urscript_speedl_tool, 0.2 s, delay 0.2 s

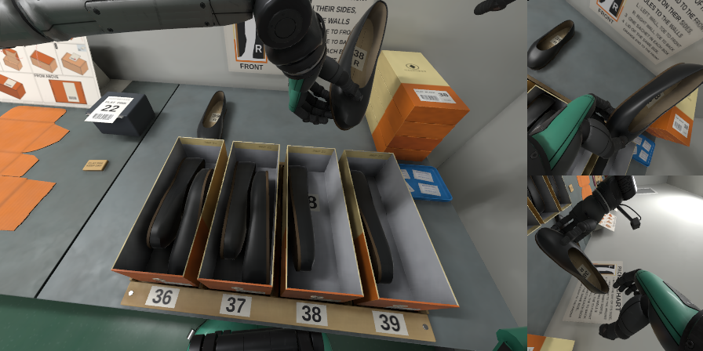R 275 64 371, 4 61 79, -95 -23 22, 73, tips 15 3 124, 21 90 126, 4 90 126, -12 90 121, -28 92 108. L 147 199 323, 87 50 3, 39 -63 -67, 29, tips 18 -23 124, 21 -69 126, 4 -66 125, -12 -65 121, -28 -64 109. Base. Head -5 41. Camera 407, 1 80 60, 100 -2 0

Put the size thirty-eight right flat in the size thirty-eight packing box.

speedl(in_tool([-0.070, -0.096, -0.014, 0.00, 0.00, 0.00]), a=5) # right
rq_move(62) # right
set_thumb([0.000, 0.000, 0.000]) # right
set_index([0.000, 0.000, 0.000]) # right
set_middle([0.000, 0.000, 0.000]) # right
set_ring([0.000, 0.000, 0.000]) # right
set_little([0.000, 0.000, 0.000]) # right
speedl(in_tool([-0.032, -0.013, -0.031, -0.14, -0.40, 1.00]), a=5) # left
rq_move(218) # left
set_thumb([0.000, 0.000, 0.000]) # left
set_index([0.000, 0.000, 0.000]) # left
set_middle([0.000, 0.000, 0.000]) # left
set_ring([0.000, 0.000, 0.000]) # left
set_little([0.000, 0.000, 0.000]) # left
set_base([0.000, 0.000, 0.00])
set_head([0.00, 0.00])
